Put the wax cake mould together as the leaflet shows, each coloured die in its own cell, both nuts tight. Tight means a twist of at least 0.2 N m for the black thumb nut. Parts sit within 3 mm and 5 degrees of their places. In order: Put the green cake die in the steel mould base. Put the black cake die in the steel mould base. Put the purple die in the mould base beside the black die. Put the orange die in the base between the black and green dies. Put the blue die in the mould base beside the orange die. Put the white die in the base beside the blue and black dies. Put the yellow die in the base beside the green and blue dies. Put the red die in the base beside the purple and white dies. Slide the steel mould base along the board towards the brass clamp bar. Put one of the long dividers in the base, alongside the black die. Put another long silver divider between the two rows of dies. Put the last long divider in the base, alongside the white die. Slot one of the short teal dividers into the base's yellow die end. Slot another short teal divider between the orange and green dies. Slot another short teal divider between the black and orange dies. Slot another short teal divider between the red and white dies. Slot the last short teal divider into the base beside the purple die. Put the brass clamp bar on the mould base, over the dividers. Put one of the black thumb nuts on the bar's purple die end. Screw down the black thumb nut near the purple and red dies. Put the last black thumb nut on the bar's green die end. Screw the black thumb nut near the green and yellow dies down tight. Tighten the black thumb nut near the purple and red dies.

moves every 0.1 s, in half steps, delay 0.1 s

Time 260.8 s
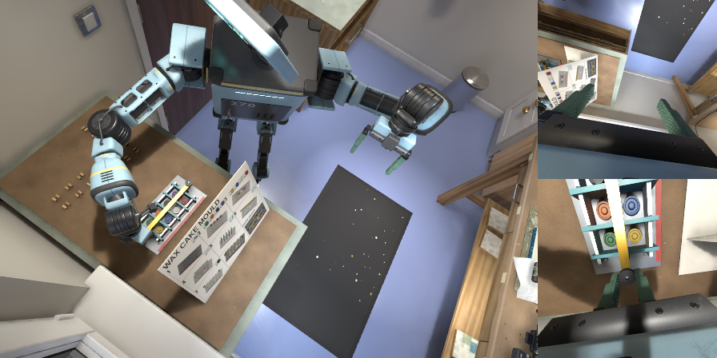C565 R433766300500600500583500445026e409713374 L606676343482594471585500448110e660680391

R503500500503610500500
R503500500503610500500
R503500500500612500500
R503500500500612500500
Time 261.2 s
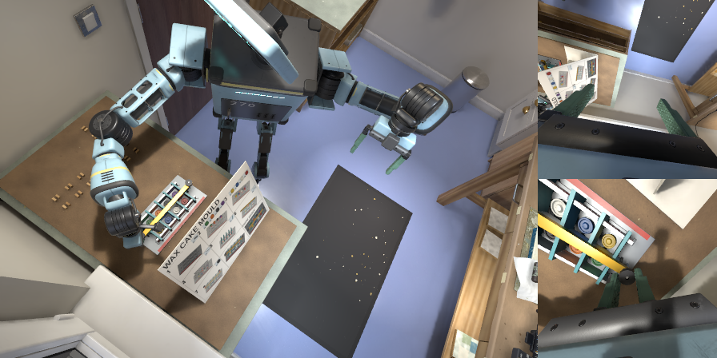C565 R433766300500600500515500401026e410714374 L605676343482594471585500448110e660680391

R503500500501610499500
R501500499501610499500
R503500497503610500500
R503500497503610500500
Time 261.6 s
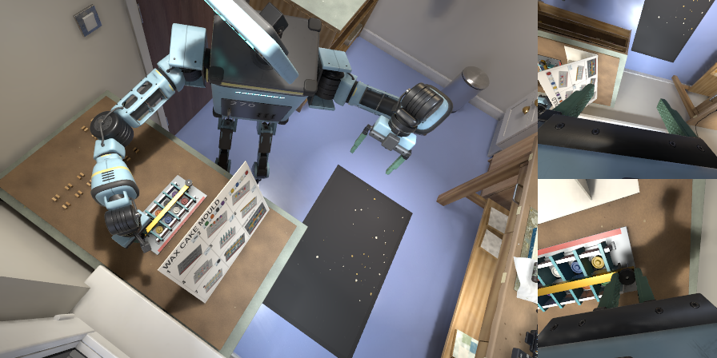C565 R433766300500600500437500422026e410716374 L606676343482594471585500448110e660680391

R501500499500610500500
R501500499500610500500
R501500499500612500500
R501500499500612500500
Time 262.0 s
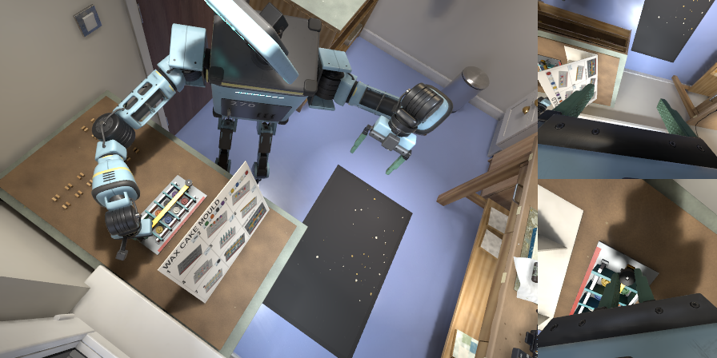C565 R433766300500600500400500494025e411718374 L606676343482594471585500448110e660680391

R501500499503610500500
R501500499503610500500
R501500499500610500500
R501500499500610500500
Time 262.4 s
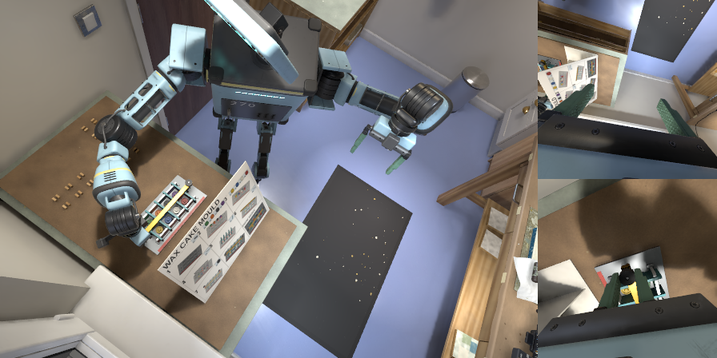C565 R433766300500600500429500570025e412720374 L606676343482594471585500448110e660680391

R501500499503610500500
R501500499503610500500
R501500499501610501500
R501500499501610501500
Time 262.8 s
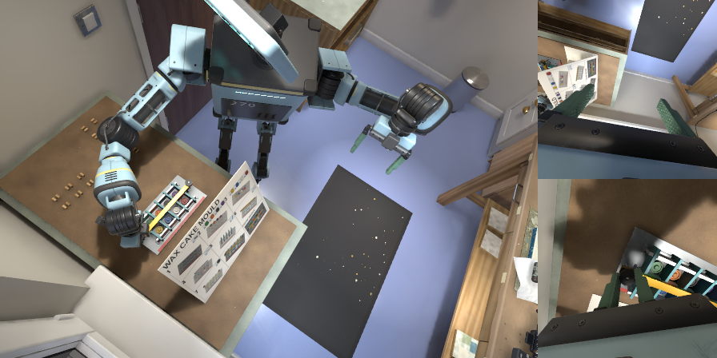C565 R433766300500600500504500600025e413722374 L606676343482594471585500448110e660680391

R501500499503612500500
R501500499501586499500
R501500499501542499500
hold
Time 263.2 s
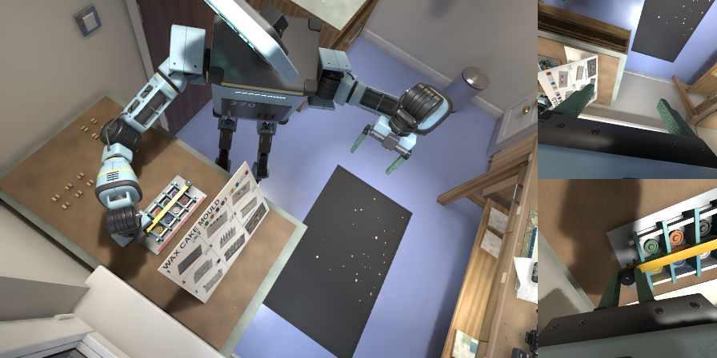C565 R433766300500600499567501575025e414725374 L606676343482594471585500448110e660680391

hold
R501500499501498499510
R501500499501498499509
hold
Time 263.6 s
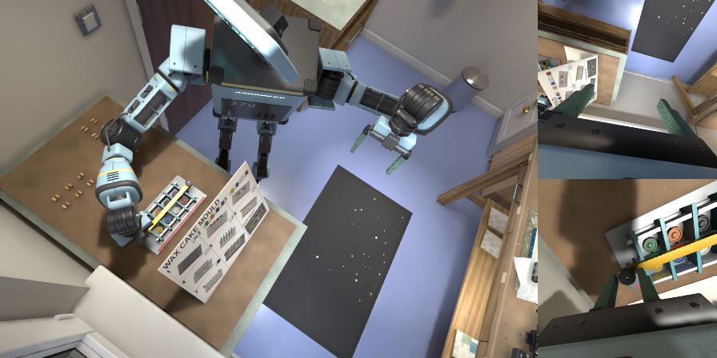C565 R434766300500600500568500574035e414725374 L606676343482594471585500448110e660680391

hold
R500498500500492500500
R500498500500456500500
R500500500499416501500
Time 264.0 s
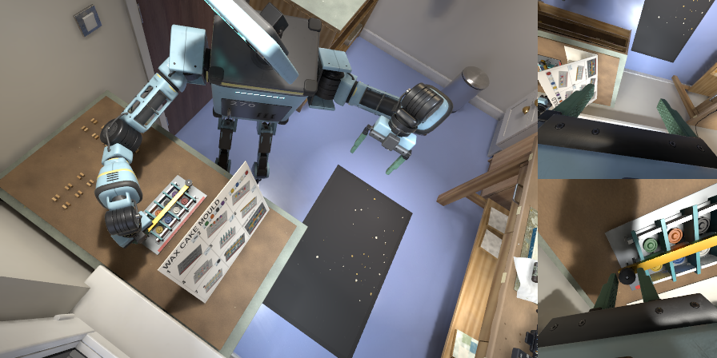C565 R434766300500600500563500578034e414725374 L606676343482594471585500448110e660680391

R500500500499398501500
R499500501499394499500
R497500500499392499500
R499500499499392499500
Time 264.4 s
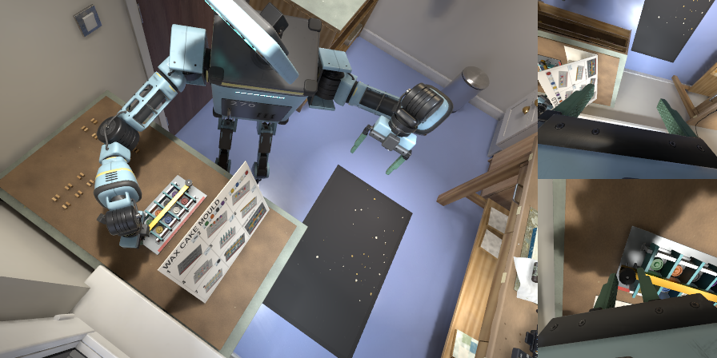C565 R433766300500600500492500600034e413722374 L606676343482594471585500448110e660680391

R500500500499394501500
R501500501499394501500
R501498499499394499500
R500500500499394499500
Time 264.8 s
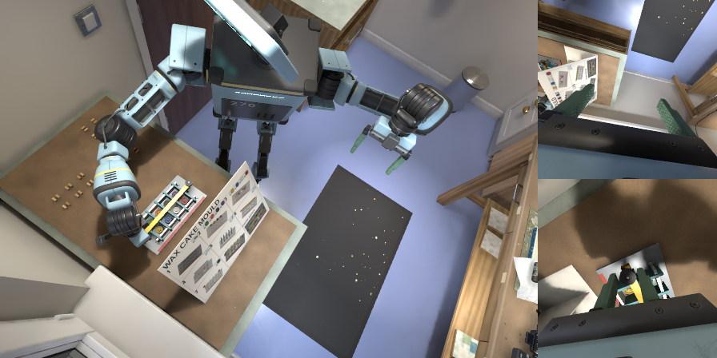C565 R434766300500600500422500563034e412720374 L606676343482594471585500448110e660680391

R499500501499394499500
R500500500499392501500
R500500500499394501500
R500500500499394499500
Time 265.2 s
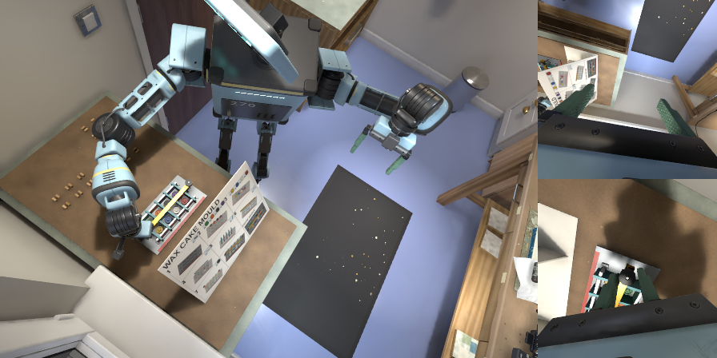C565 R433766300500600500401500487034e411717374 L606676343482594471585500448110e660680391

R500500500499394499500
R500500500499392499500
R500500500500392500500
R500500500499394501500
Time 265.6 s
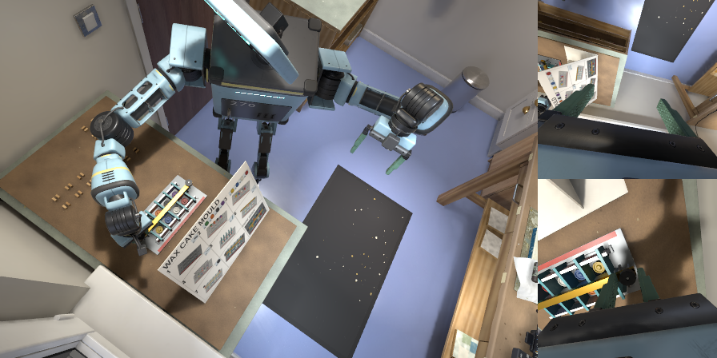C565 R433766300500600500441500419034e410716374 L606676343482594471585500448110e660680391

R501500499497394500500
R500498500499394499500
R500498500500394500500
R500502500500394500500
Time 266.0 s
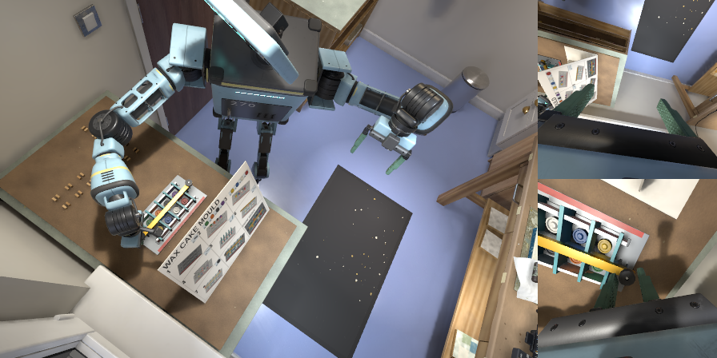C565 R434766300500600500517500401034e410714374 L606676343482594471585500448110e660680391

R500502500499394499500
R500500500499392499500
R500498500499392501500
R500498500499400501500
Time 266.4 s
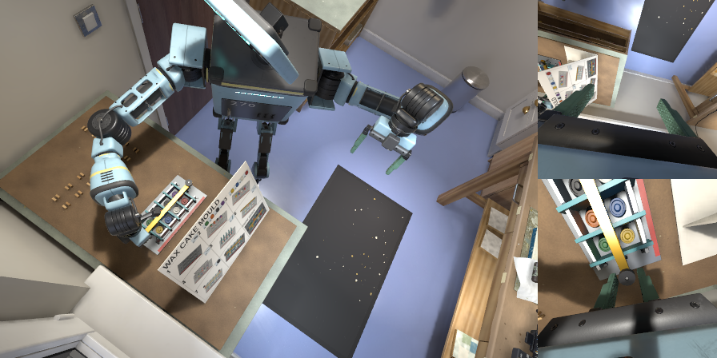C565 R433766300500600500583500444034e409713374 L606676343482594471585500448110e660680391

R500500500500438500500
hold
hold
R500500500500500500481
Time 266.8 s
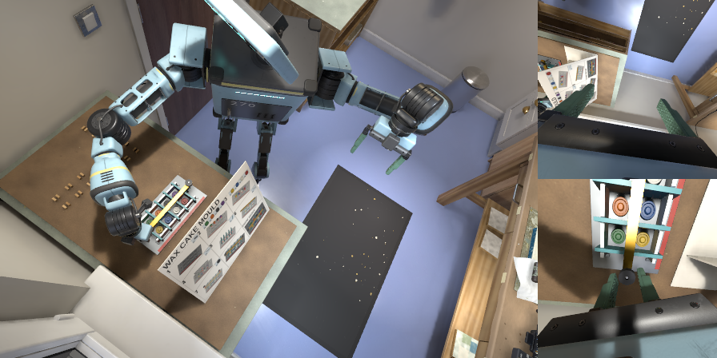C565 R433766300500600500598500478034e409712374 L606676343482594471585500448110e660680391

hold
hold
hold
R501500499500508500500
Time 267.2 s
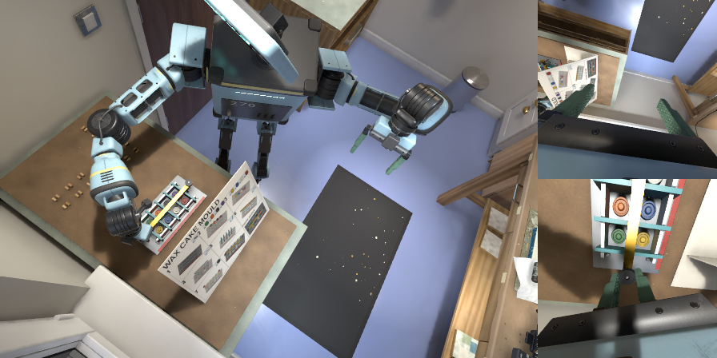C565 R433766300500600500598500478027e409712374 L606676343482594471585500448110e660680391

R501500499500544500500
R501500499500582500500
R500500500500600500500
R501500499500604500500
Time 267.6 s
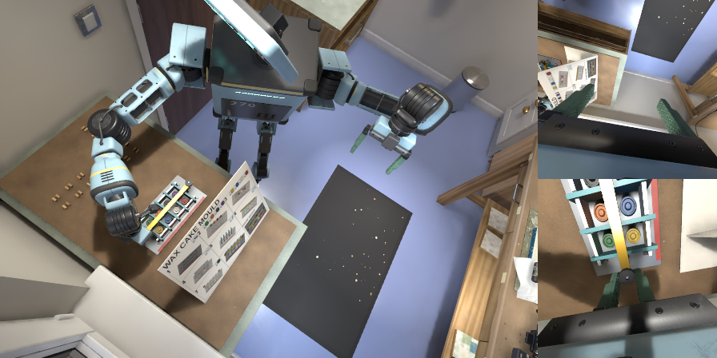C565 R433766300500600500581500441027e409712374 L606676343482594471585500448110e660680391

R501500499501604499500
R501500499501604499500
R501500499503604500500
R501500499503604500500
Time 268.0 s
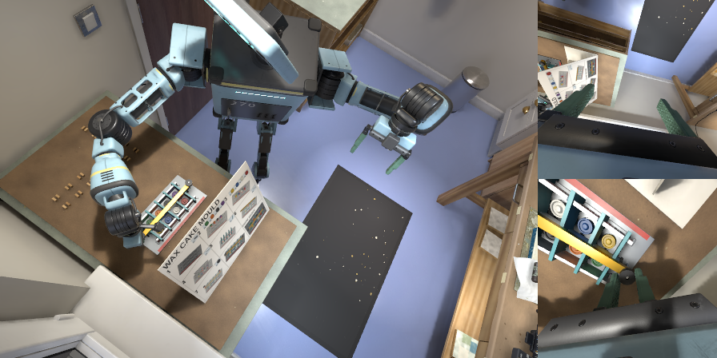C565 R433766300500600500515500401027e409714374 L606676343482594471585500448110e660680391

R501500499500604500500
R501500499500604500500
R501500499501604499500
R501500499501604499500
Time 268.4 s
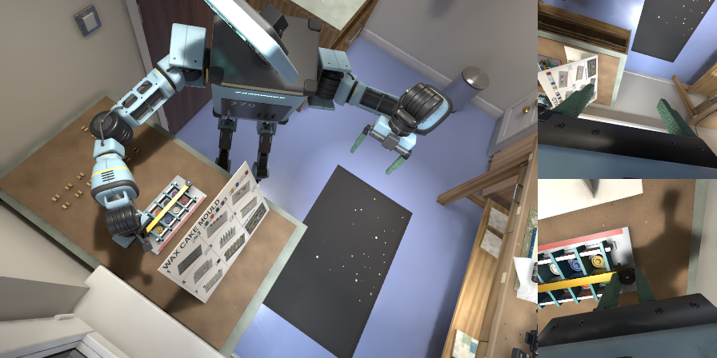C565 R433766300500600500441500419027e410715374 L606676343482594471585500448110e660680391

R501500499503604500500
R501500499503604500500
R501500499500606500500
R501500499500606500500
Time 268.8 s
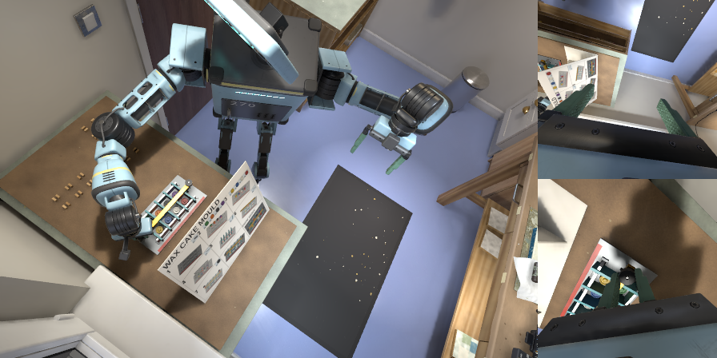C565 R433766300500600500401500485027e411717374 L606676343482594471585500448110e660680391

R501500499500604500500
R500500497500604500500
R500500497501604499500
R500500497500604500500e507516498
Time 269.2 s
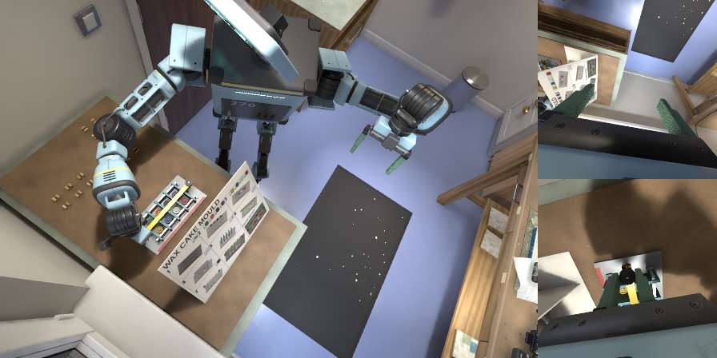C565 R433766300500600500426500567027e411719374 L606676343482594471585500448110e660680391

R500500497501604501500
R500500497503604500500
R500500497503604500500
R499500499501604501500
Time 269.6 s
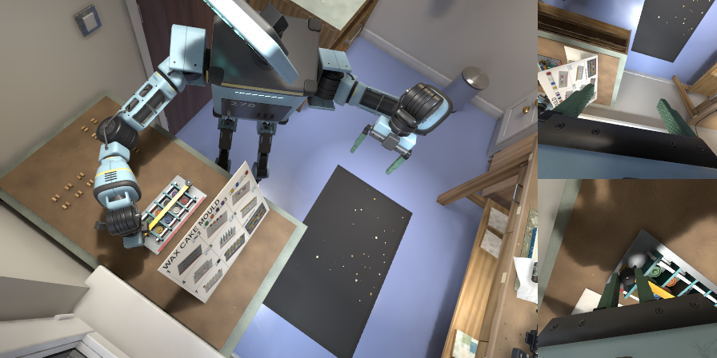C565 R433766300501600500485500599027e412722374 L606676343482594471585500448110e660680390

R499498499501604501500
R500498500501604501500
R500498500500604500500
R500498500501596499500
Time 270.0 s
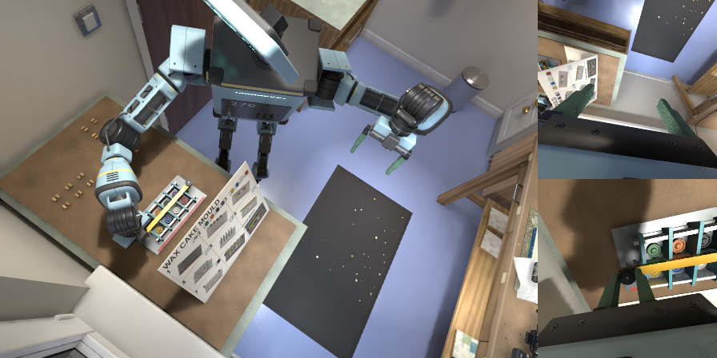C565 R433766300500600500559500580027e414724374 L606676343482594471585500448110e660680390

R500498500501560499500
R500498500500522500500
hold
hold
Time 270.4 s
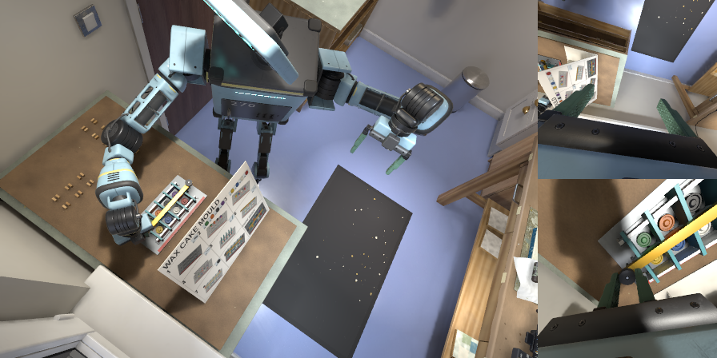C565 R433766300500600500584500554027e415726374 L606676343482594471585500448110e659680390

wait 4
R500496500
hold
hold
R500496500500500500510
R500496500500500500508
hold
hold
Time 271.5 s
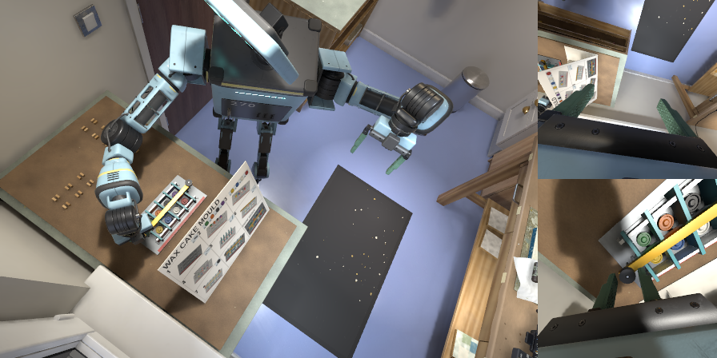C565 R433765300500600500584500554037e415725374 L606676343482594471585500448110e660680390

R500502500501476499500
R500502500500432500500
R500500500499402501500
R500500500499392499500
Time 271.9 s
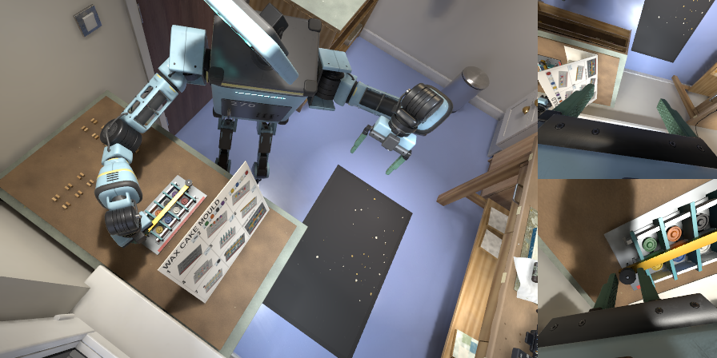C565 R433766300500600500562500578035e414725374 L606677343482594471585500448110e660680390

R500500500499392499500
R500500500499392499500
R500498500497390500500
R500498500499390501500
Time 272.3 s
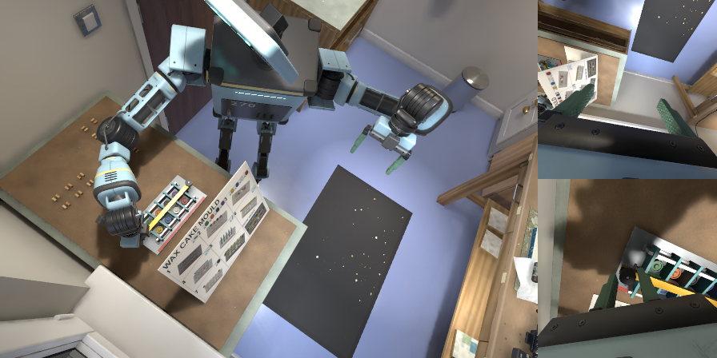C565 R433766300501600500485500599035e413722374 L606676343482594471585500448110e660680390

R500500500500392500500
R501500499499392499500
R500500500497390500500
R500500500499390501500
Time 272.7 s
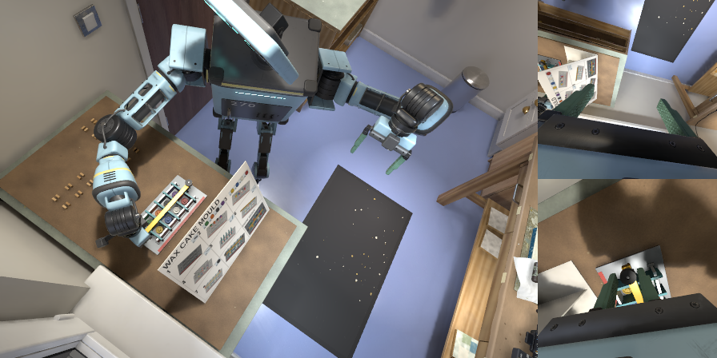C565 R434766300500600500417500556035e412719374 L606676343482594471585500448110e660680390

R500500500500392500500
R500500500499392499500
R500500500499392499500
R500498500499392499500
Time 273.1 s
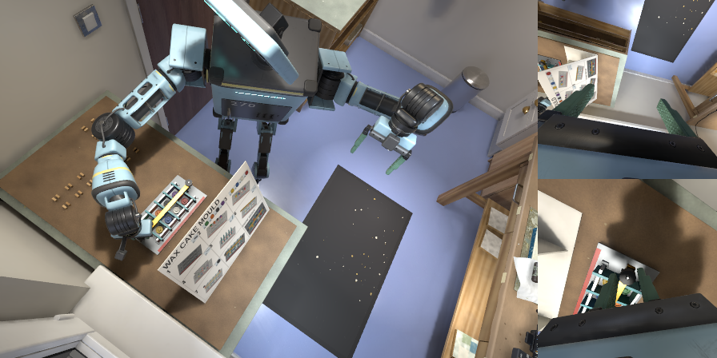C565 R433766300500600500403500478035e411717374 L606676343482594471585500448110e660680390

R500500500499390499500
R500500500497390500500
R500500500499392501500
R500500500500392500500
